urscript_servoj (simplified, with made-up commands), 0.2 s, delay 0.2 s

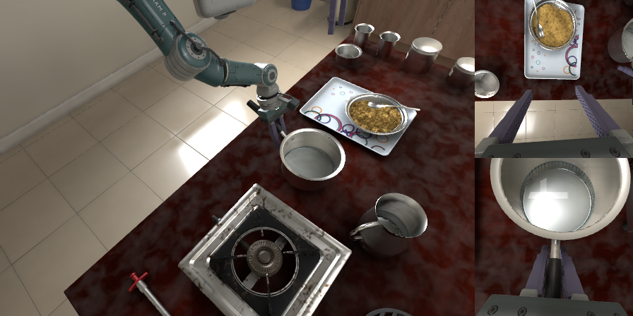R joints 46 5 -101 65 -152 60 92, 337 -25 63, 35 -4 -94, -10 -100 0, 20. L joints 15 92 -37 119 -98 56 38, 277 325 264, 19 -14 -97, 13 -98 17, 80. Torso joints 707. Camera 625 -491 730, -43 41 -81, 75 66 -6
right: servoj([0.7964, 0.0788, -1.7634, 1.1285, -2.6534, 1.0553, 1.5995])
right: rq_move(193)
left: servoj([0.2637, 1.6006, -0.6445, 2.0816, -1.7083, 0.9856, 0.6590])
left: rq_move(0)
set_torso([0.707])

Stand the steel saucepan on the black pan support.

right: servoj([0.7965, 0.0883, -1.7678, 1.1648, -2.6931, 1.0767, 1.6331])
right: rq_move(255)
left: servoj([0.2624, 1.5939, -0.6454, 2.0776, -1.7142, 0.9859, 0.6593])
set_torso([0.708])
